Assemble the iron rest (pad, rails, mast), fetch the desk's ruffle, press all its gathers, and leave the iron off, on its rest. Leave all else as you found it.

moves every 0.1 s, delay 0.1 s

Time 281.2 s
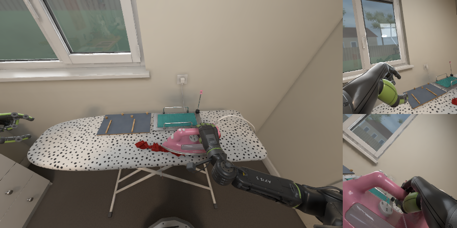C543 R533617345493566575489425565000t516542623i522558624m505550623r488553620l472565609e611603264 L374584322562562548500562421029t515484624i515423625m506456575r490460566l479461559e378597220 E494543

hold
Rt502520492i499488496m500498498l501498500
R501500499499500500500t501519493i499489496
R501500500498500500500t501518493m500499499
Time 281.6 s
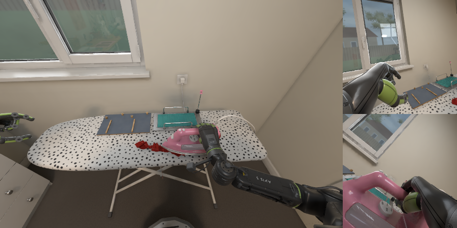C543 R533617345493566575489425565000t516542623i522558624m505550623r488553620l472565609e611603264 L374584322562562548500561421029t515484624i515423625m506456575r490460566l479461559e378597220 E494543

R500500500t501517493i499490496r500499500
R500500500498500499500
Rt501516494i499490497
R501499501499500500500
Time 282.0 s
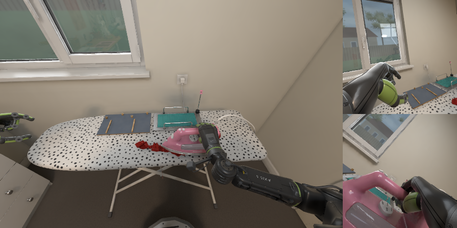C543 R533618345494568573489427567000t516542623i522558624m505550623r488553621l473565609e611602265 L374584322562562548500562421029t515484624i515423625m506456575r490460566l479461559e378597220 E494543

Rr500497499
R500500500
R500500499
hold
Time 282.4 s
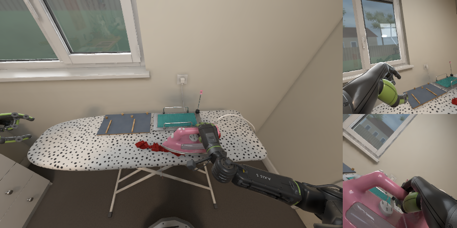C543 R533618346493569572489427568000t516542623i522559625m505550623r487553621l472564609e611602265 L374584322562562548500562421029t515484624i515423625m506456575r490460566l479461559e378597221 E494543

R501499499t501515494l502498499
hold
hold
Rl501500500
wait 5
R500500499
hold
Rr501497498
hold
R501499500
hold
hold
hold
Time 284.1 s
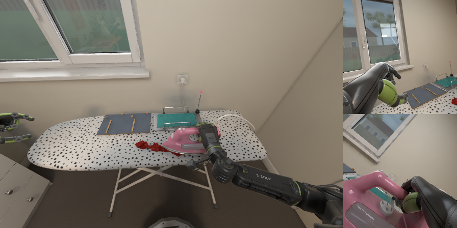C543 R533618345493569572489427568000t516542623i522559625m505550623r488552620l473565609e611602265 L374584322562562548500562421029t515484624i515423625m506456575r490460566l479461559e378597220 E494543

R500499499
hold
hold
hold
hold
hold
hold
R501500499
hold
hold
hold
R500499500
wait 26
Rt500515495m500497499r500498499
hold
hold
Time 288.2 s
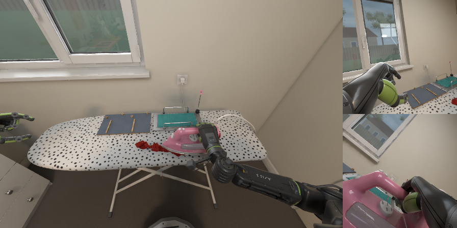C543 R533618346493569572489427568000t516542623i522559625m505550623r488552620l473565609e611602265 L374584322562562548500562421029t515484624i515423625m506456575r490460566l479461559e378597220 E494543

hold
hold
hold
hold
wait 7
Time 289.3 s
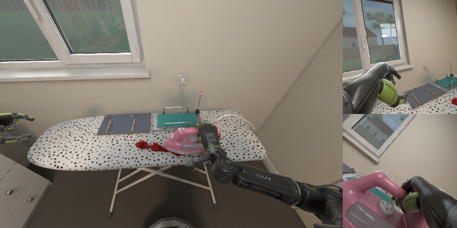C543 R533618346493569572489427568000t516541623i522559625m505550623r488552620l473565609e611602265 L374584322562562548500562421029t515484624i515423625m506456575r490460566l479461559e378597220 E494543

hold
hold
R501490499
R500480500t501520491i499487495m500496497l500499500
R499465502501500499500t501523490
